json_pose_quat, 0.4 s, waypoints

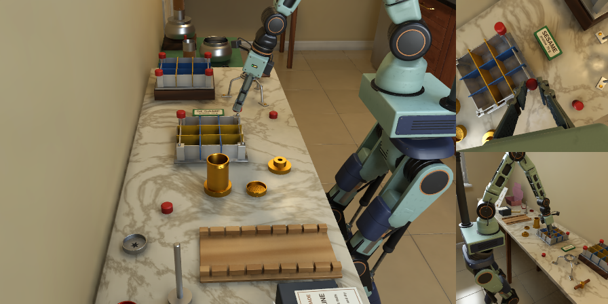R 480 -109 100, 31 -9 -95, -27 -96 0, 28. Base. Camera 611 1157 704, -6 -85 -53, -100 7 1
{"arm": {"position": [0.480, -0.109, 0.100], "rotation": [0.022, 0.977, -0.136, 0.163], "gripper": 0.028}, "base": [0.000, 0.000, 0.000]}

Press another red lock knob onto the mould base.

{"arm": {"position": [0.480, -0.108, 0.094], "rotation": [0.021, 0.977, -0.135, 0.164], "gripper": 0.000}}
